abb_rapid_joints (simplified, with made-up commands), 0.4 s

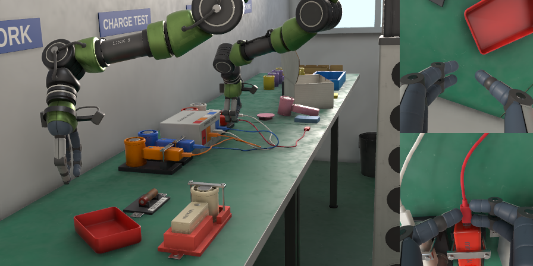R joints 17 0 73 -42 -65 -93, 422 -396 844, 0 -1 -100, -3 100 -1, 9, tips 0 -14 128, 12 12 129, -12 13 130. L joints 14 20 60 -40 -86 -80, 535 409 917, -1 -1 -100, -34 94 0, 24, tips 0 21 146, 12 -20 146, -12 -21 147. Torso joints 835. Base. Camera -117 1325 1263, 35 -90 -24, -94 -35 -5
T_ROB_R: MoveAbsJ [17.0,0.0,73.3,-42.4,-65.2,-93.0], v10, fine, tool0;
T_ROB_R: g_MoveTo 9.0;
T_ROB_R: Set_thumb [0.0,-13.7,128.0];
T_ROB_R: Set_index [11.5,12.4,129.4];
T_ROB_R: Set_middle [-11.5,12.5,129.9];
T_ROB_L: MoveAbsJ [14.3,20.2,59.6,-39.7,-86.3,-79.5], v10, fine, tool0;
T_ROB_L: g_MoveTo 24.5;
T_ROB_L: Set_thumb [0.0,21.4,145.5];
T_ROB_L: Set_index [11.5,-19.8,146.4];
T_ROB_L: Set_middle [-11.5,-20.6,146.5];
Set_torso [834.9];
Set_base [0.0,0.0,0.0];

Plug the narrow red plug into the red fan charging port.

T_ROB_R: MoveAbsJ [16.7,1.1,72.1,-42.4,-65.2,-92.6], v20, fine, tool0;
T_ROB_R: g_MoveTo 0.0;
T_ROB_R: Set_thumb [0.0,-0.7,120.0];
T_ROB_R: Set_index [11.5,1.4,123.4];
T_ROB_R: Set_middle [-11.5,0.5,122.9];
T_ROB_L: MoveAbsJ [14.3,20.5,59.3,-39.7,-86.2,-79.4], v10, fine, tool0;
T_ROB_L: Set_thumb [0.0,20.6,145.5];
T_ROB_L: Set_index [11.5,-19.3,147.1];
T_ROB_L: Set_middle [-11.5,-20.4,146.6];
Set_base [0.1,0.0,0.0];
